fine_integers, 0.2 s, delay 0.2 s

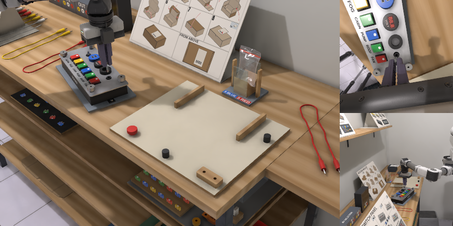R 657 57 106, -1 1 -100, 94 -33 -1, 5. Base. Camera -36 -823 736, 59 54 -60, 66 -75 -4
65662,5688,10628,-25520,-18124,90,535,0,0,0

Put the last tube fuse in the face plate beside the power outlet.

65755,5602,8815,-25523,-18121,101,595,0,3,1
